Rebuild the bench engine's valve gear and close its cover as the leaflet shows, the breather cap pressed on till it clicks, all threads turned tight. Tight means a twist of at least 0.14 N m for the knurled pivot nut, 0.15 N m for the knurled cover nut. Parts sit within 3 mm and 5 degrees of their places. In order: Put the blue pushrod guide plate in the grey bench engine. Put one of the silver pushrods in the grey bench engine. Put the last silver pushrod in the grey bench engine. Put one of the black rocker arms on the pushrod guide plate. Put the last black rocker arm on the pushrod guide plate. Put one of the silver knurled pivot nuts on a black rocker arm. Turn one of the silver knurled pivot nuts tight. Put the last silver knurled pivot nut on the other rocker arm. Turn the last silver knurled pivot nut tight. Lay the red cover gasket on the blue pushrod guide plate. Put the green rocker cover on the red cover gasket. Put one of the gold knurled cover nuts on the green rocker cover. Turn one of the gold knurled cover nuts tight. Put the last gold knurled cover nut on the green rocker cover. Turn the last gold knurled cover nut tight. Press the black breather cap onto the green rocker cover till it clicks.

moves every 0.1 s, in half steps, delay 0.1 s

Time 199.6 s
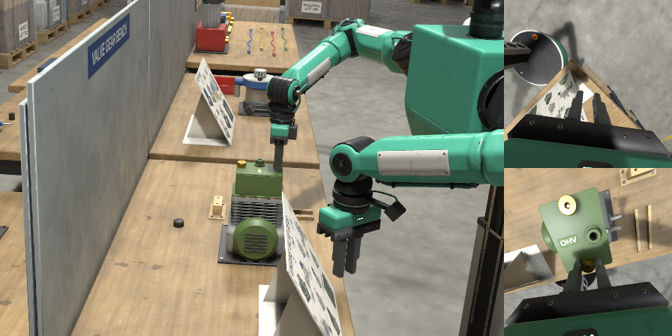C520 R529679734501600499525501597024e582598806 L550664549501600500418501442019e617582491

R501498498500616500500
R501498498500616500500
R501498498500614500500
R501498498500610500500
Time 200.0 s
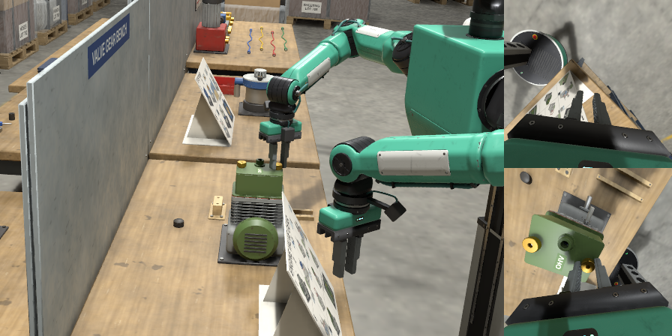C520 R529679734501600499591500542024e582599806 L550664549501600500418501442019e617582491

R503498499500596500500
R503498499500572500510
R503498499500540500500
R503498499500514500500
